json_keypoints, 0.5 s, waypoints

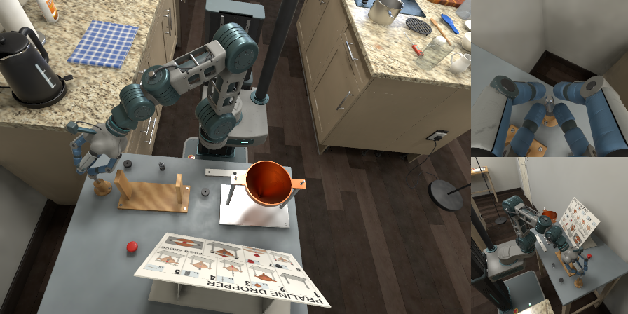R 435 -409 167, 35 -61 -71, -86 9 -51, 21, tips 0 -20 158, 20 0 158, 0 20 158, -20 0 158. Base. Camera 778 -69 846, -51 12 -85, 0 99 14
{"arm": {"points": [392.9, -335.2, 252.2, 452.9, -410.4, 177.6, 417.9, -406.6, 156.9], "thumb": [0.0, -19.9, 157.8], "index": [19.9, 0.0, 157.9], "middle": [0.0, 19.9, 157.8], "ring": [-19.9, 0.0, 157.8]}, "base": [0.0, 0.0, 0.000]}

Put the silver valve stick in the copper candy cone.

{"arm": {"points": [392.9, -335.2, 252.2, 444.0, -409.5, 172.3, 426.9, -407.6, 162.2], "thumb": [0.0, -10.6, 154.4], "index": [7.8, 0.0, 153.5], "middle": [0.0, 7.1, 153.5], "ring": [-7.8, 0.0, 153.4]}, "base": [0.1, 0.0, 0.000]}
